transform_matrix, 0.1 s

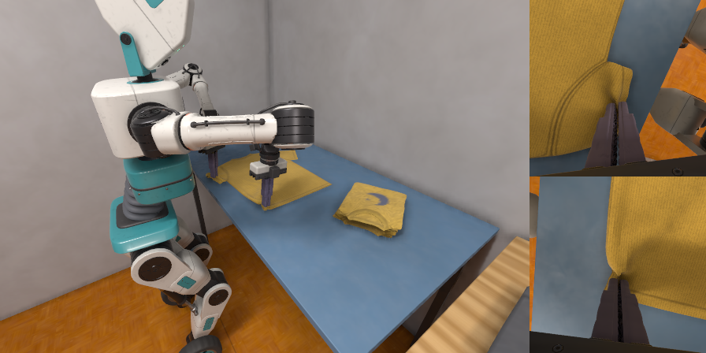R 357 -181 26, -12 -1 -99, 99 8 -12, 2. L 260 133 27, -10 -6 -99, -83 -55 12, 4. Base. Camera 16 -824 555, 41 77 -50, 87 -48 -4
right matrix: -0.085 0.990 -0.116 0.357 0.996 0.084 -0.009 -0.181 0.001 -0.116 -0.993 0.026; gripper: 0.002
left matrix: 0.552 -0.828 -0.100 0.260 -0.834 -0.549 -0.058 0.133 -0.007 0.115 -0.993 0.027; gripper: 0.004
base: 0.000 0.000 0.000

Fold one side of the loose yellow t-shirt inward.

right matrix: -0.085 0.983 -0.165 0.350 0.996 0.084 -0.015 -0.182 -0.001 -0.165 -0.986 0.030; gripper: 0.000
left matrix: 0.546 -0.826 -0.143 0.252 -0.838 -0.539 -0.084 0.133 -0.007 0.166 -0.986 0.031; gripper: 0.003
